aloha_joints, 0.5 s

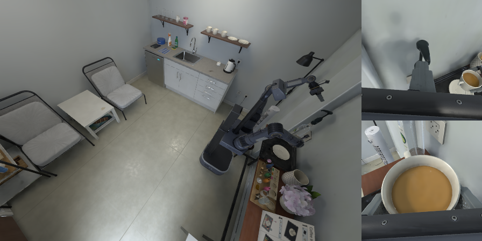R joints -47 17 -26 107 51 33 -82, 461 51 1205, 36 74 -58, 90 -44 0, 97. L joints -83 -19 -63 54 -11 77 -31, 453 367 1508, 79 -45 -42, -50 -87 1, 0. Torso joints 585. Base. Camera -259 -1094 2167, -27 55 -79, 83 54 9
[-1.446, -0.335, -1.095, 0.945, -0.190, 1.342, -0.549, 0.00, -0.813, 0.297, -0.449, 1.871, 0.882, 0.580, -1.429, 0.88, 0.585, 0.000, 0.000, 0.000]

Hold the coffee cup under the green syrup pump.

[-1.447, -0.334, -1.096, 0.944, -0.190, 1.343, -0.548, 0.00, -1.325, 0.446, -0.707, 1.692, 0.594, 0.437, -0.708, 0.76, 0.584, 0.000, 0.000, 0.000]
